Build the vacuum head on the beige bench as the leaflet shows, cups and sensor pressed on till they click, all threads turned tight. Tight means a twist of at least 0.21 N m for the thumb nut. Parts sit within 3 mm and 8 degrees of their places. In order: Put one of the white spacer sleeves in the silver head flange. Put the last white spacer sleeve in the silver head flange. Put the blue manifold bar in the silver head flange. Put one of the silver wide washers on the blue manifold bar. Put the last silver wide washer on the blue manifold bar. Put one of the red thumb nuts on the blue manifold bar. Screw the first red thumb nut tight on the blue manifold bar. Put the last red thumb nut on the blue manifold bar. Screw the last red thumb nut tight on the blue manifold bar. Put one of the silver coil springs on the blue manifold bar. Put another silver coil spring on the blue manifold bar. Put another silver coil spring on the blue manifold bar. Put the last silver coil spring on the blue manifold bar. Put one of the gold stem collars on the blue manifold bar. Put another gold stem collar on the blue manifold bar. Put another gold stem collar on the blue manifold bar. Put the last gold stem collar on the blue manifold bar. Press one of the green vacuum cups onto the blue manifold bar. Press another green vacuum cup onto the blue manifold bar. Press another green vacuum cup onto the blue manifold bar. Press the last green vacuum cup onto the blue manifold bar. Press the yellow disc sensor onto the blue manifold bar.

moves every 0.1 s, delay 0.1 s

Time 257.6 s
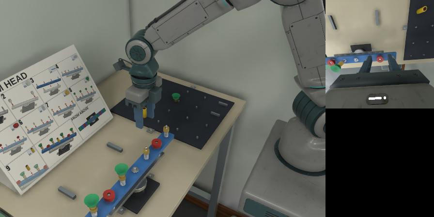C537 R488643426500600498552501585046e557535406

R518517554
R518518554
R518518554
R517517554
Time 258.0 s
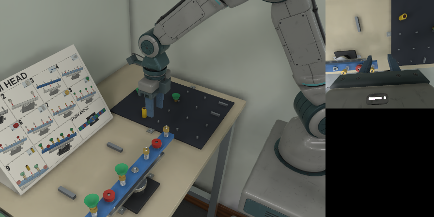C537 R495650448500600499552501585046e554537415

R517517554
R517517553
R518518554
R517517554500500501500
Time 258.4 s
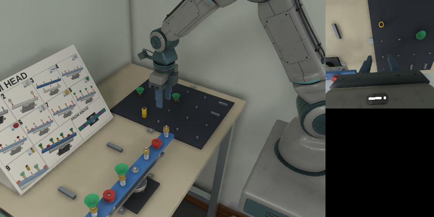C537 R502657470500600499552501585046e550540427

R518517554e492516532
R517517554
R517518552
R515517547
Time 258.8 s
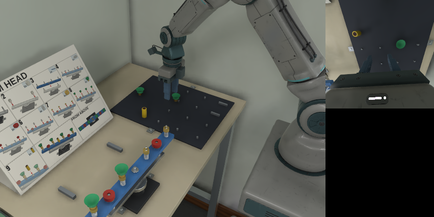C537 R508664491499600499552502585046e547547440

R513515539
R508513525
R504511512
R501507504
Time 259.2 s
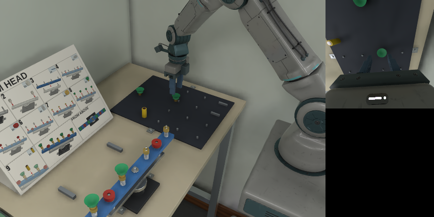C537 R513670507499600499552502585046e546554451

hold
hold
hold
R501504500
R501509500
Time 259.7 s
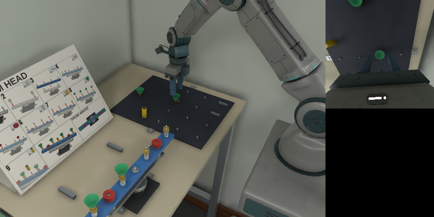C537 R513672508499600499552501585046e545555452

R501514500
R500515500
R500514499
R500511499
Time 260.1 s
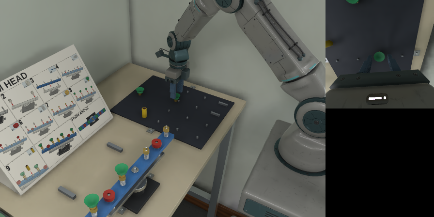C537 R514677509499600499552501585046e544557454

R500506500
R500503500
hold
hold
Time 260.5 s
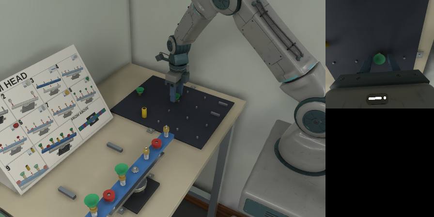C537 R514680508499600499552501585046e543559455

R500500500500500500460
R500500500500500500460
R500500500500500500467
hold
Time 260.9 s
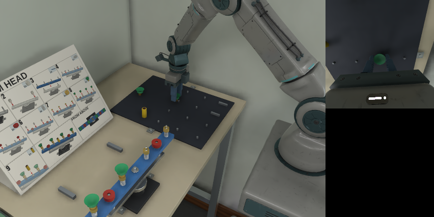C537 R514680508499600499552501585031e543559455

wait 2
R500489500
R500478498
R498464491
R495459480
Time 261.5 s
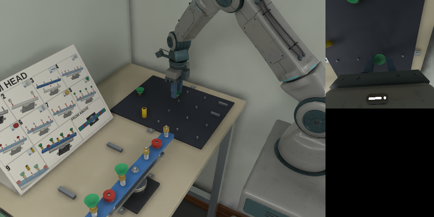C537 R514674508499600499552501585031e545556454

R490461465
R488470452
R486478445
R486483444e506482462
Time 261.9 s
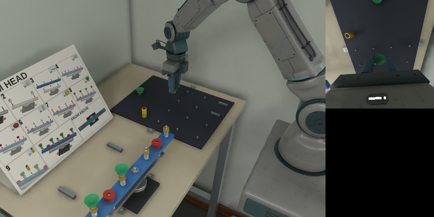C537 R510660493499600499552501585031e549546442

R486486443
R486487443
R486486442
R486486443
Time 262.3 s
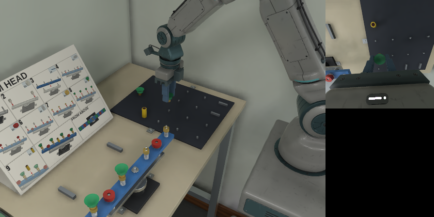C537 R504655470499600499552501585031e552539427

R485486442
R485487443
R485486442
R486486443
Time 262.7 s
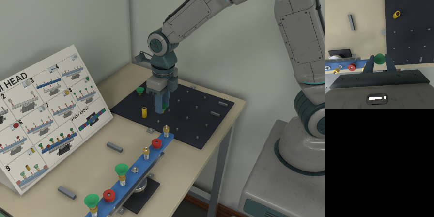C537 R499649447499600499552501585031e557535416

R486487442
R485487443
R485487443
R486489446
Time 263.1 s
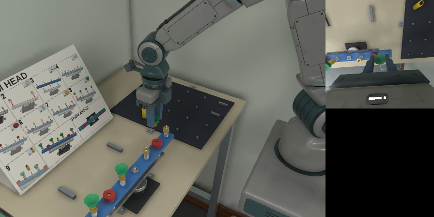C537 R493644424500600499552501585031e561533408

R489496454
R492503466
R495509481
R498512492
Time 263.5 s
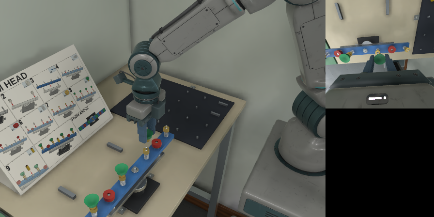C537 R489643407500600499552501585031e561533402

R500509499
hold
hold
hold
R500500501500500499500
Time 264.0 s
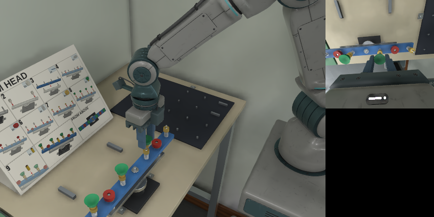C537 R489646406500600498552502585031e559534401

R500502501
R500504501e497502496
R500506500
R500506499
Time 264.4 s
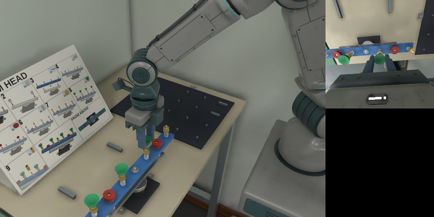C537 R489646406501600498552501585031e558535400

R500506500
R500504501
R500502500
hold
